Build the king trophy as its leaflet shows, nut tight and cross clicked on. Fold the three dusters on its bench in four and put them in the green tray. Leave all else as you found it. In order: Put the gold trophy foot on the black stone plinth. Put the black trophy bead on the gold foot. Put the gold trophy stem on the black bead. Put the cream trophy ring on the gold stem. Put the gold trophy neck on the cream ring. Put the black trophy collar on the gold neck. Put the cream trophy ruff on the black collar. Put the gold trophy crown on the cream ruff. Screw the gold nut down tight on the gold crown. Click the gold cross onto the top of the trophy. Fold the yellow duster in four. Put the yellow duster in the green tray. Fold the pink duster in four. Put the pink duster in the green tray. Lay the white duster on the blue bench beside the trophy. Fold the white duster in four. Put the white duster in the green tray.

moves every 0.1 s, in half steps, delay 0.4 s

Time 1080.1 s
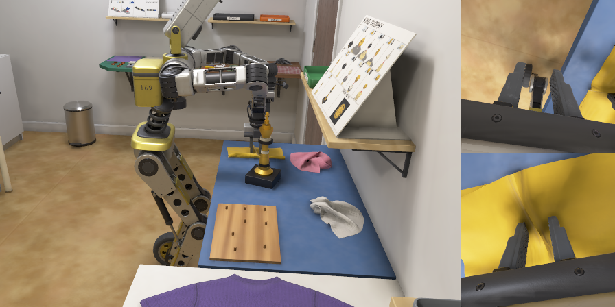C524 R535690672501600500600499497024e526591616 L550664724500600500500500400033e506604781

hold
R500506500500500500500
hold
R499506498500500500496
hold
hold
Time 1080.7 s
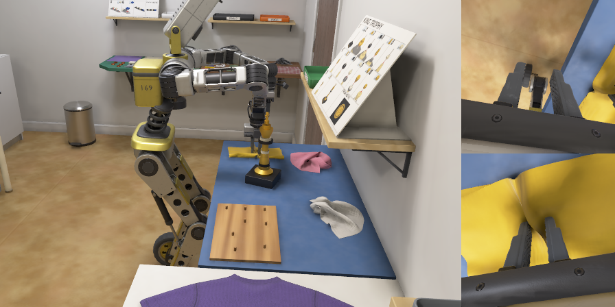C524 R535690672500600500600500497019e526591616 L550664724500600500500500400033e506604781

hold
R499506498500500500495
hold
hold
hold
R499506498498500501497
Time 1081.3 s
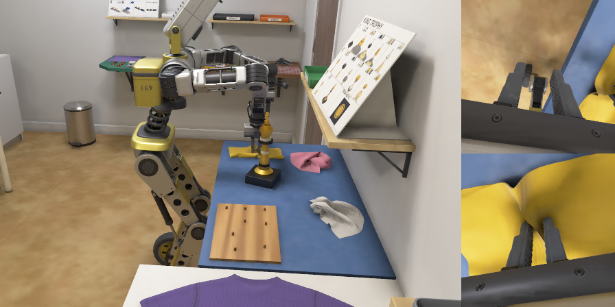C524 R535690672500600500600500497012e526591616 L550664724500600500500500400033e506604781

hold
hold
hold
R499506498500500500497
hold
hold
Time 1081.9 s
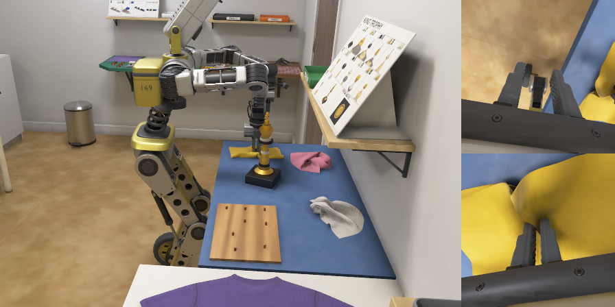C524 R535690672500600500600500497008e526591616 L550664724500600500500500400033e506604781

hold
R497506499
R497506499501502502490
hold
R499504498
hold
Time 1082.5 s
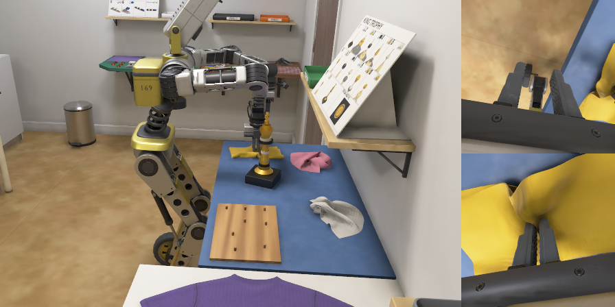C524 R535690672501600500600499497006e526591616 L550664724500600500500500400033e506604781

R499506498
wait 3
R499492498
R499478498
R500462500
R500450500
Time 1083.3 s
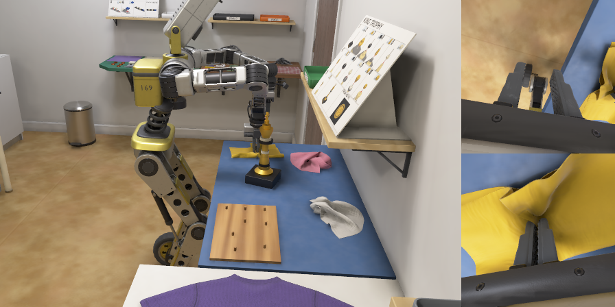C524 R535690672500600500600500497004e526591615 L550663724500600500500500400033e506604781

R498444501
R500444500
R500444500
R500446500
R501446502
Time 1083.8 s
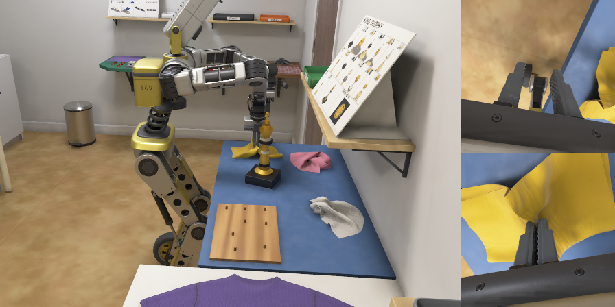C524 R535678672500600500600500497003e524585612 L550664724500600500500500400033e506604781

R500446500
R500446500
R500446500e487470494
R500452500e488472495
R500458500e490478495
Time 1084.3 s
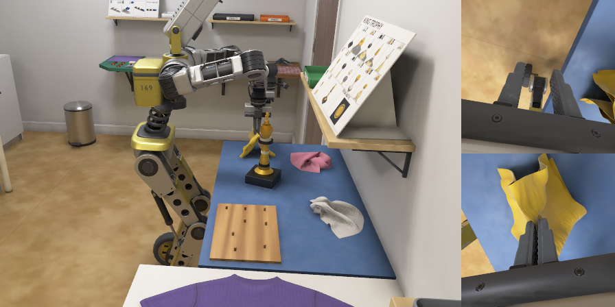C524 R535664672500600500600500497003e521577609 L550664724500600500500500400033e506604781

R500468500
R500476500
R500486500
hold
hold
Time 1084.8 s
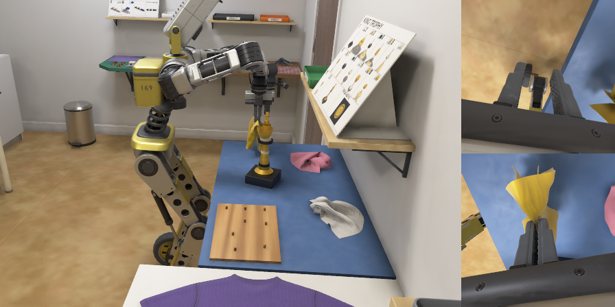C524 R535652672500600500600500497003e519570607 L550663724500600500500500400033e506604781

hold
hold
hold
R500502500
hold
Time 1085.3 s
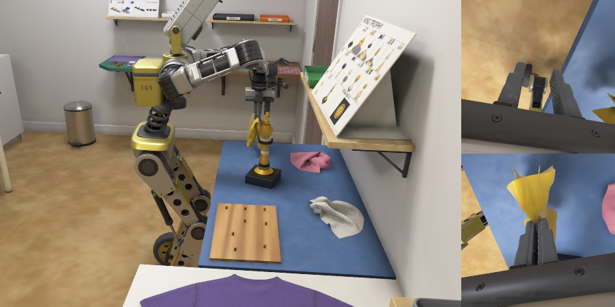C524 R535650672500600500600500497003e518569607 L550664724500600500500500400033e506604781

hold
hold
hold
hold
hold
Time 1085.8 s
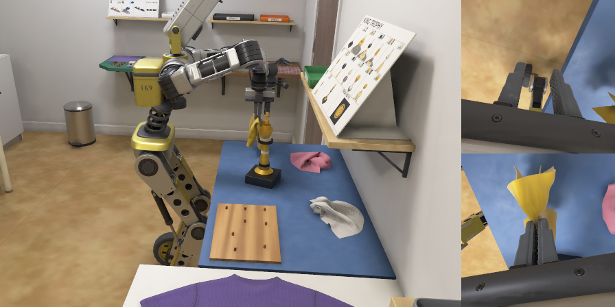C524 R535650672500600500600500497003e518569607 L550664724500600500500500400033e506604781

hold
hold
hold
hold
hold
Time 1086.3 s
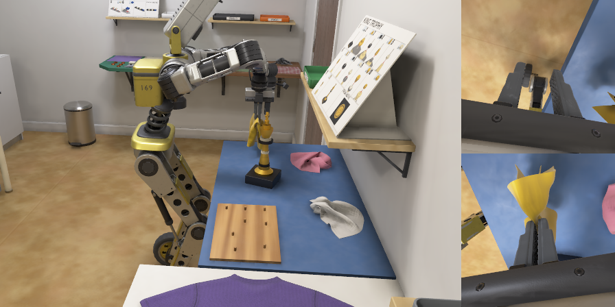C524 R535650672500600500600500497003e518569607 L550664724500600500500500400033e506604781

hold
hold
hold
hold
hold
R501482497499500496500
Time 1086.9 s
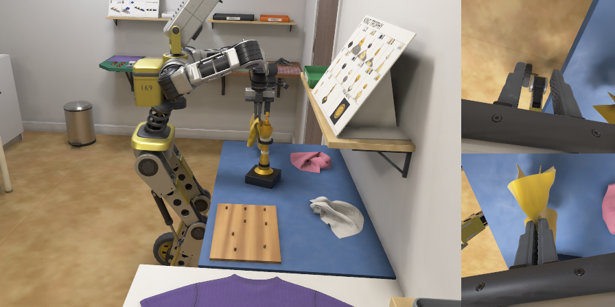C524 R535650672500600500600500497003e518569607 L550664724500600500500500400033e506604781

R504462494499500490500
R506442492498500486500
R505430490497502484500
R505424490499502484500
R507424489499502484500
R507424489499502484500e465458488
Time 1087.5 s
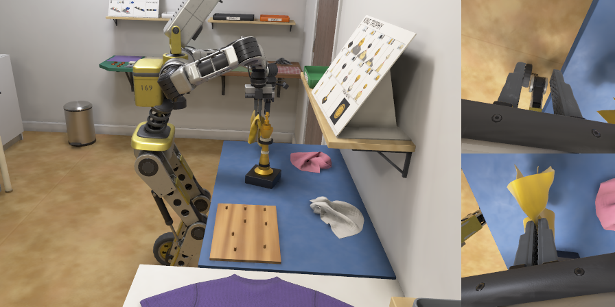C524 R535643671506600499600494497003e515565605 L550664724500600500500500400033e506604781

R507424489499502484500e463458489
R507422489498502482500
R509422489498502482500
R510424486498502482500
R514424485498502482500
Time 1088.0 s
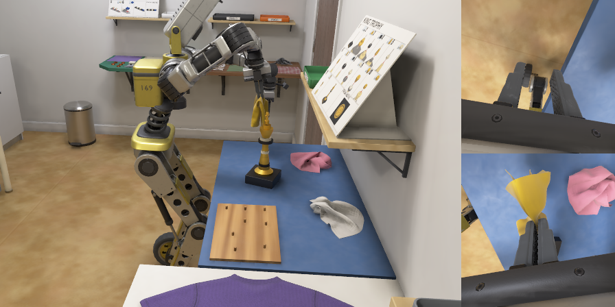C524 R537621668522598498597478495003e506553601 L550664724500600500500500400033e506604781

R518426484498502482500
R519426481498502482500e468478492
R522426478498502482500e467480490
R526428477498502480500e474484490
R532430475498502480500e477488488
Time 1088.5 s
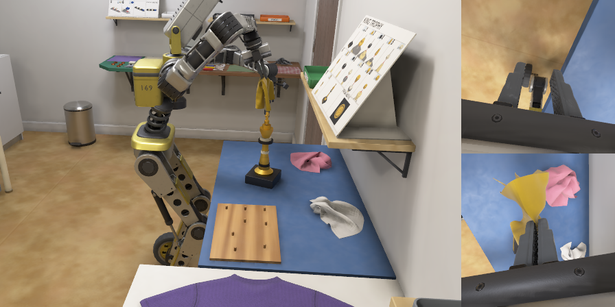C524 R541598664540591496591460494003e498546597 L550664724500600500500500400033e506604781

R535432472498502480500e479490488
R537434471498502480500e481494487
R539436471500500479500e484496488
R545440471500500479500
R551442471498502480500
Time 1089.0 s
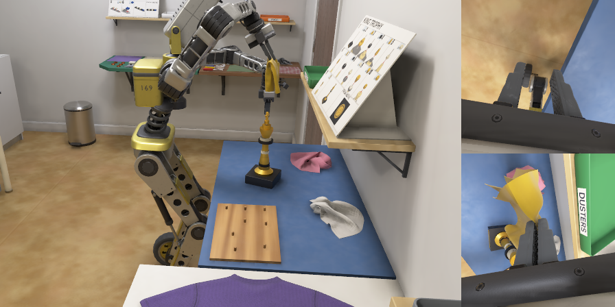C524 R549579657556582494582443493003e491542594 L550664724500600500500500400033e506604781

R556450473498502482500
R562456476499502484500
R568464478499500484500
R572472481499500485500
R575480484500500487500
